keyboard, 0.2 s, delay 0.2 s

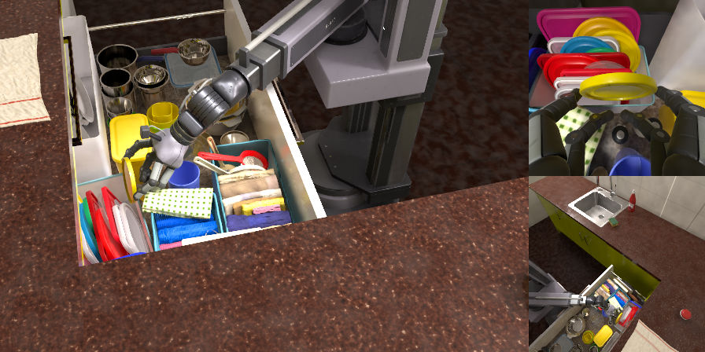R -275 1103 961, -67 70 -25, -35 0 94, 101, tips 18 -56 146, 18 61 146, -18 13 144, -18 -12 144. Camera 1726, 1 75 66, 100 -1 0

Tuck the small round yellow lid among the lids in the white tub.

> a2 f12 i2 l4 x15
